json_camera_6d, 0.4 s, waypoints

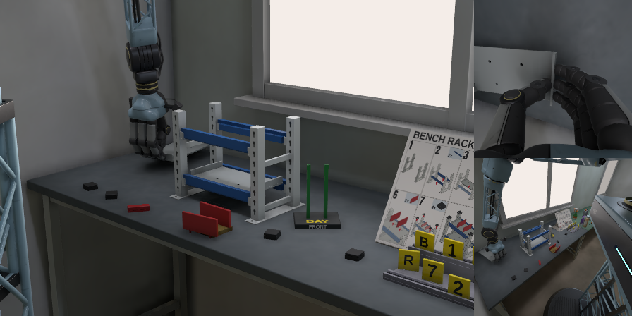R -231 -21 2103, 7 92 39, -49 37 -79, 0, tips 0 -13 175, 30 9 178, 0 9 177, -30 9 178. Camera 604, -1 -96 -27
{"arm": {"position": [-0.231, -0.021, 2.103], "rotation": [0.869, 0.130, -0.477, -0.489, 0.370, -0.790], "gripper": 0.000, "thumb": [0.000, -0.013, 0.175], "index": [0.030, 0.009, 0.178], "middle": [0.000, 0.009, 0.177], "ring": [-0.030, 0.009, 0.178]}}

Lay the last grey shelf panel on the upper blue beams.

{"arm": {"position": [-0.232, -0.118, 2.030], "rotation": [0.603, 0.251, -0.757, -0.793, 0.293, -0.535], "gripper": 0.000, "thumb": [0.000, 0.011, 0.161], "index": [0.030, -0.004, 0.172], "middle": [0.000, -0.003, 0.172], "ring": [-0.030, -0.004, 0.172]}}
